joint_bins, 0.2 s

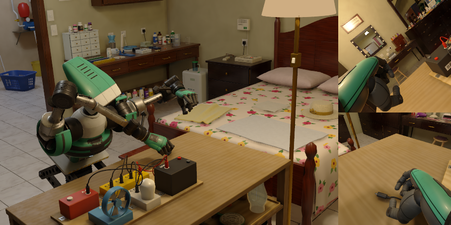R joints 170 4 -132 113 73 -8 125, 492 167 35, -17 53 -83, 94 34 2, 12, tips 18 28 106, 17 66 108, 7 43 74, -10 40 66, -21 39 59. L joints 159 77 -103 119 82 -48 31, 604 223 228, 52 -18 -84, -78 30 -55, 11, tips 18 -28 106, 17 -65 108, 7 -43 74, -10 -40 66, -22 -39 60. Torso joints 58. Camera 1810 -1114 815, -67 67 -31, 72 69 -5

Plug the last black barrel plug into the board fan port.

114 131 140 125 125 112 124 32 128 128 128 128 128 128 128 128 128 128 128 128 128 128 128 128 128 128 128 128 128 128 29 128 128 128 128 128 128 128 128 128 128 128 128 128 128 128 128
